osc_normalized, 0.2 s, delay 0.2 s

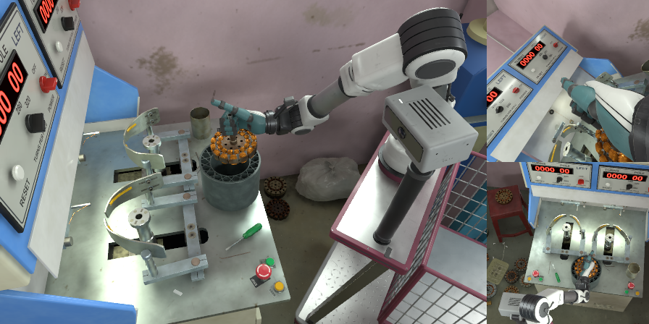R 704 317 282, 15 99 1, 99 -15 1, 0, tips 64 96 79, 23 44 55, 5 44 52, -12 43 50. Camera 283 829 877, 38 -57 -73, -83 -56 0

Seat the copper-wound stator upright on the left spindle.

[-0.001, -0.003, 0.111, 0.000, 0.000, 0.000, 1.00, 0.006, -0.005, 0.000, 0.000, 0.000, 0.000, 0.000, 0.000, 0.000, 0.000, 0.000, 0.000]
